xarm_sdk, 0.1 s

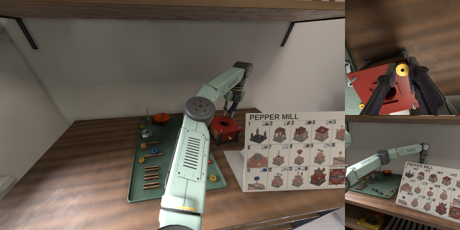R 833 -291 116, 1 -1 -100, 2 -100 1, 23. Base. Camera 245 5 494, 82 5 -57, 6 -100 0
arm.set_servo_cartesian([833.2, -290.6, 116.4, 179.6, -0.3, 1.3])
arm.set_gripper_position(163)
base.move(0.0, 0.0, 0.0)

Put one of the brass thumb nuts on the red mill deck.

arm.set_servo_cartesian([832.1, -289.7, 116.4, 179.6, -0.3, -26.7])
arm.set_gripper_position(127)
base.move(-0.2, 0.0, 0.0)
